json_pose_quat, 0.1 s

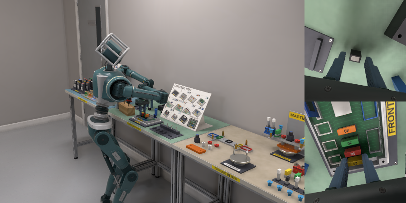R 290 29 55, 0 0 -100, -95 -31 0, 28. L 417 237 38, 0 0 -100, 49 -87 0, 39. Base. Camera -420 -2356 880, 30 91 -28, 95 -32 0
{"right": {"position": [0.290, 0.029, 0.055], "rotation": [0.000, -0.809, 0.587, 0.001], "gripper": 0.028}, "left": {"position": [0.417, 0.237, 0.038], "rotation": [0.001, -0.967, -0.254, 0.002], "gripper": 0.039}, "base": [0.000, 0.000, 0.000]}

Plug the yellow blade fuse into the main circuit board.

{"right": {"position": [0.291, 0.029, 0.055], "rotation": [0.000, -0.810, 0.587, 0.000], "gripper": 0.018}, "left": {"position": [0.417, 0.237, 0.026]}}
